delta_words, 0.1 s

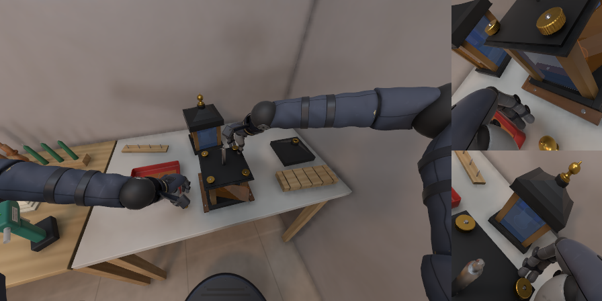R 38 410 430, 1 100 1, -50 0 87, 31, tips 15 23 125, 23 70 126, 6 70 126, -10 40 66, -21 39 60. L -161 512 278, 0 100 0, -26 0 -97, 40, tips 15 -20 124, 24 -74 126, 6 -74 125, -10 -40 66, -22 -39 59. Base. Head 0 45. Camera 590, 0 70 71, 100 0 0

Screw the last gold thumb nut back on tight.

R away 1 ccw 18 tipleft 1 open 1t500500500i500500500m500500500l500500500 L right 0t500500500r500500500l500500500 B500500500 E500500
